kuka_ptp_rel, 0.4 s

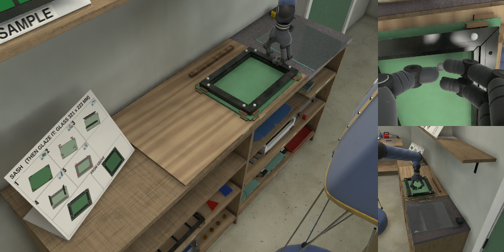R joints 99 76 -119 111 -70 -7 -37, 586 -575 85, 1 -1 -100, -94 34 -2, 3, tips 0 -14 159, 15 12 161, -15 9 160. Torso joints 831. Base. Camera 163 823 1124, 37 -58 -73, -84 -54 0

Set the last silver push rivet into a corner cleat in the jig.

PTP_REL {A1 -0.42, A2 6.02, A3 -0.07, A4 8.59, A5 -1.10, A6 -3.53, A7 10.57}
GRIP(0.0)
SET_torso({t1 -0.9})
